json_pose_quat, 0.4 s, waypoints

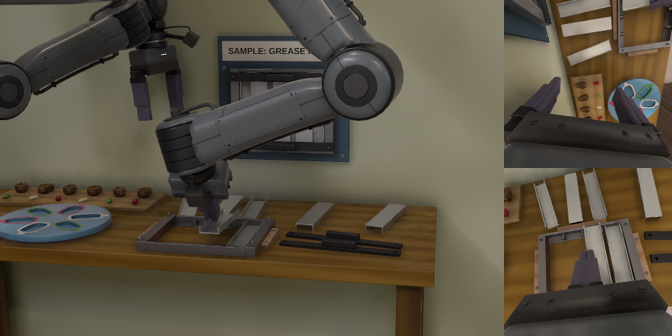R 271 -175 52, 65 0 -76, 0 -100 1, 1. L 463 -22 200, -1 -11 -99, -95 31 -3, 94. Camera -1105 -565 460, 95 22 -23, 22 -98 -2
{"right": {"position": [0.271, -0.175, 0.052], "rotation": [0.002, 0.938, 0.002, 0.346], "gripper": 0.001}, "left": {"position": [0.463, -0.022, 0.200], "rotation": [0.034, 0.584, -0.810, 0.042], "gripper": 0.094}}

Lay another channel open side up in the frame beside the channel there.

{"right": {"position": [0.271, -0.175, 0.048], "gripper": 0.002}}
